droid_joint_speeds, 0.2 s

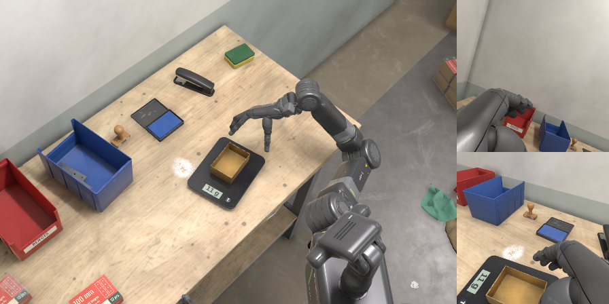R joints 132 131 -78 122 102 -89 35, 230 -497 146, 28 47 -84, 87 -50 1, 96, tips 15 -12 123, 21 105 124, 4 106 125, -13 107 122, -28 104 102. L joints 79 33 -8 129 79 -84 85, 359 79 381, 5 -91 -40, -93 10 -35, 96, tips 15 12 123, 21 -106 124, 4 -106 125, -13 -107 122, -28 -104 102. Torso joints 226. Camera 416 430 1494, -8 -55 -83, -100 3 7

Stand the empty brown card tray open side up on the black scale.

[-0.04, -0.01, 0.27, -0.07, 0.14, -0.19, 0.00, 0.00, 0.000, 0.000, 0.000, 0.000, 0.000, 0.000, 0.000, 0.000, 0.000, 0.000, 0.000, 0.000, 0.000, 0.000, 0.000, 0.00, 0.00, 0.00, 0.00, 0.00, 0.00, 0.00, 0.00, 0.000, 0.000, 0.000, 0.000, 0.000, 0.000, 0.000, 0.000, 0.000, 0.000, 0.000, 0.000, 0.000, 0.000, 0.000, 0.000]
